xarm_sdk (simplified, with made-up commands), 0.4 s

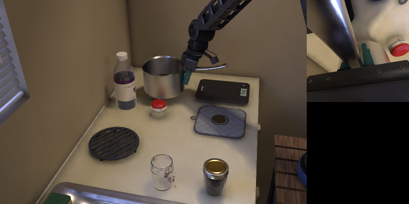R 675 -353 96, 25 0 -97, 1 100 0, 21. Camera 454 865 789, 24 -80 -54, -96 -26 -4
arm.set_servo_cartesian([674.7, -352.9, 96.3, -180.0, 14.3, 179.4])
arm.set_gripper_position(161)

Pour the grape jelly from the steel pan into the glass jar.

arm.set_servo_cartesian([666.7, -341.1, 139.0, -179.7, 16.0, 183.1])
arm.set_gripper_position(1)
